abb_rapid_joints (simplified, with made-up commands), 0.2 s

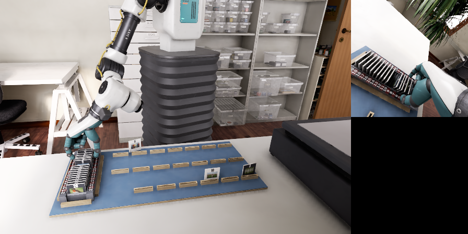R joints -3 29 93 -8 -99 104, 316 -504 56, 0 0 -100, -26 -97 0, 36, tips 15 11 124, 15 80 125, 6 44 74, -10 40 66, -21 39 59. Torso joints 388. Base. Camera 999 -535 460, -82 42 -39, 45 89 2
MoveAbsJ [-3.2,28.6,93.5,-7.5,-99.1,104.3], v10, fine, tool0;
g_MoveTo 36.2;
Set_thumb [15.1,10.8,124.3];
Set_index [15.2,80.5,124.9];
Set_middle [6.0,43.6,74.3];
Set_ring [-9.8,40.4,65.7];
Set_little [-21.3,39.2,59.2];
Set_torso [388.4];
Set_base [0.0,0.0,0.0];

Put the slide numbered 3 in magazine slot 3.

MoveAbsJ [-3.2,28.9,94.0,-7.3,-99.6,104.3], v20, fine, tool0;
g_MoveTo 35.9;
Set_thumb [15.2,11.1,124.3];
Set_index [15.3,81.1,124.9];
Set_middle [6.0,43.6,74.4];
Set_ring [-9.8,40.4,65.8];
Set_little [-21.1,39.3,59.3];
Set_base [-0.1,0.0,0.0];
